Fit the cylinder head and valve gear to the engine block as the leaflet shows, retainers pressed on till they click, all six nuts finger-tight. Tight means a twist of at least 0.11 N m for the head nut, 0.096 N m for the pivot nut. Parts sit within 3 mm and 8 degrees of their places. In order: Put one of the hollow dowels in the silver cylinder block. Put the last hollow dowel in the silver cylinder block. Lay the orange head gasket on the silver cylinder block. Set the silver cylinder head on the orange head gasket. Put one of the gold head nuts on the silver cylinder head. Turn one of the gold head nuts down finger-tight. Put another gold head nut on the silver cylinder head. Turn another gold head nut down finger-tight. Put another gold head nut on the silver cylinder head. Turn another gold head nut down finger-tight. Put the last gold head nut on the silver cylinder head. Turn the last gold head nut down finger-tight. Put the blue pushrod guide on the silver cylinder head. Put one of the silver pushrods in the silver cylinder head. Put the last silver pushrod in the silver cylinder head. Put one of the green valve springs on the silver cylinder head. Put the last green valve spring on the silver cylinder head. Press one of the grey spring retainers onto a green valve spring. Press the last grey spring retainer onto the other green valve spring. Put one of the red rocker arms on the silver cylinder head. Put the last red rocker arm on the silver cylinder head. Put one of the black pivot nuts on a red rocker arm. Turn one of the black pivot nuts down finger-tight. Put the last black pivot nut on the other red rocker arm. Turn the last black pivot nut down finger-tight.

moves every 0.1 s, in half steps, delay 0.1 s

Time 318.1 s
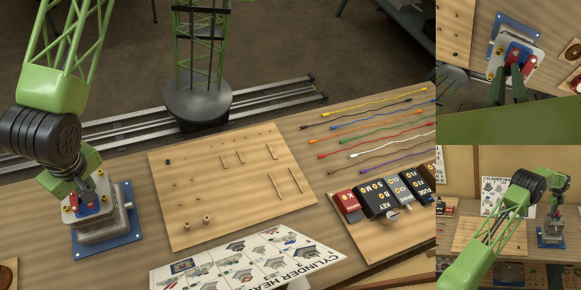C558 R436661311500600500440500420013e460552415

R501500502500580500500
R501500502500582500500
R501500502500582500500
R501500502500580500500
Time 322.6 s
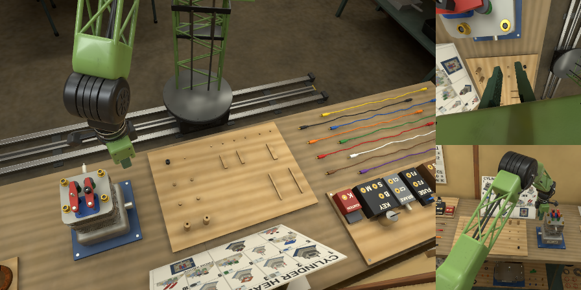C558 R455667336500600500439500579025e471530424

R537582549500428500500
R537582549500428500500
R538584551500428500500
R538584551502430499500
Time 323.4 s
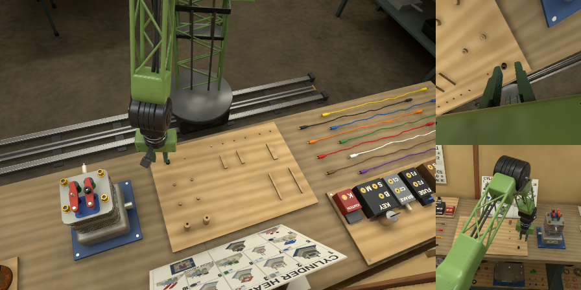C558 R471702357500600500401500484025e479541416

R515532520500472500500
R508514510
R503504501500496500500
R499500498
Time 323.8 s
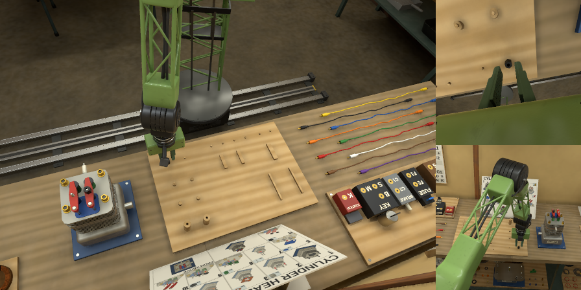C558 R474709361500600500406500466025e480543415

hold
hold
hold
R500512500
R500526500
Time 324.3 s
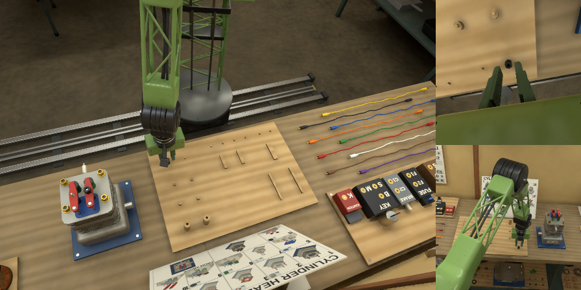C558 R474709361500600500406500466025e480543415

R500532500
R500526500
R501516502
R500506500
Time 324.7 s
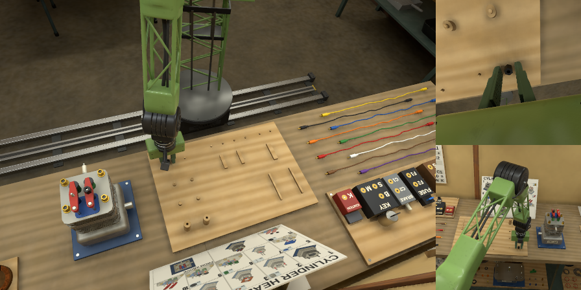C558 R474715361500600500406500466025e480548413

hold
R500500500500500500475
hold
hold
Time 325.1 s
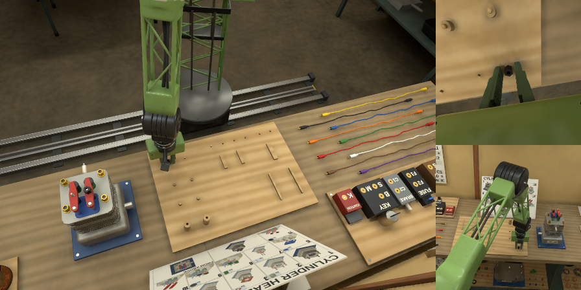C558 R474715361500600500406500466014e480549412

hold
hold
hold
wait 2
R497486499500498500500
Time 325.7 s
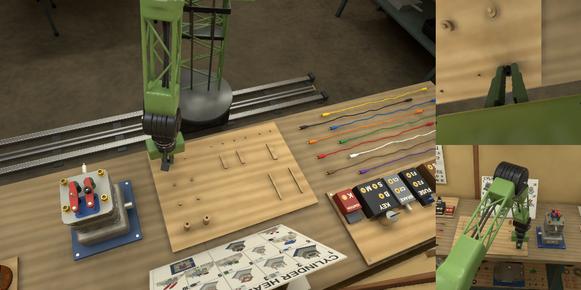C558 R474715361500600500406500466013e480549412

R494470496500494500500
R483450480500476500500
R470438466500456500500
R460426456500444500500
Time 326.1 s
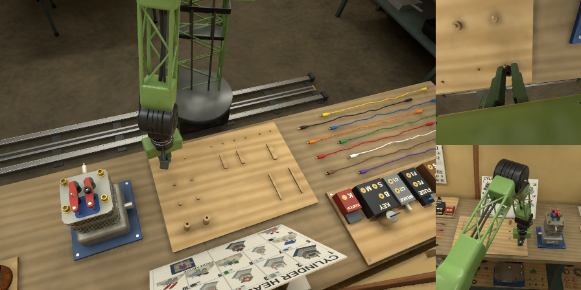C558 R472707358500600500411500454013e479545415

R456420451500438500500
R456420449500436500500
R455422448500436500500
R456420449500436500500
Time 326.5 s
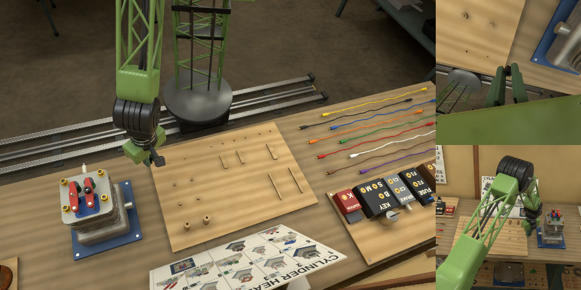C558 R461688346500600500447500415013e473537420

R458422449500436500500
R456422449500436500500
R454420450500436500500
R455420448498436501500
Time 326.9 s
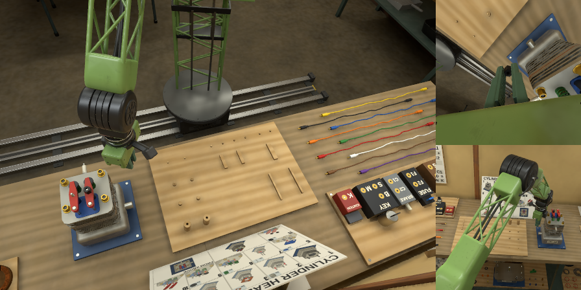C558 R452672336500600501487501401013e469534422

R455426448498434501500
R453438446500432500500
R450454445500430500500
R449474441500426500500
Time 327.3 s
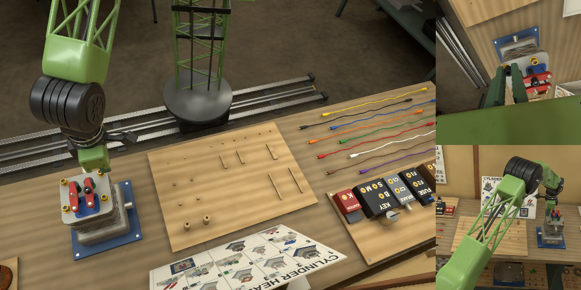C558 R442657325500600501537500407013e465535422

R449488443500426500500
R452500444498430501500
R456504451498438501500
R469506464498454501500
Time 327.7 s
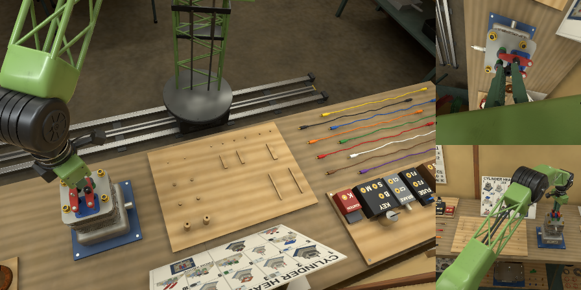C558 R430654311500600501583500444013e457551416

R482510477500474500500
R493508492500488500500
hold
hold
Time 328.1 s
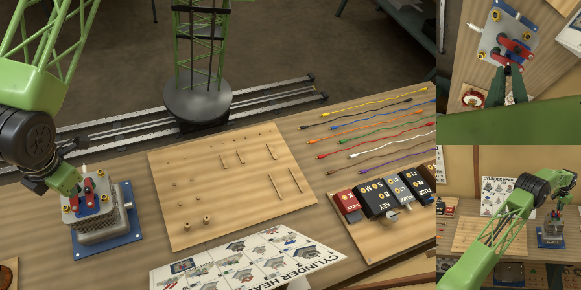C558 R428656308500600500589500455013e456555414

hold
R500506500
R500512500
R500516500
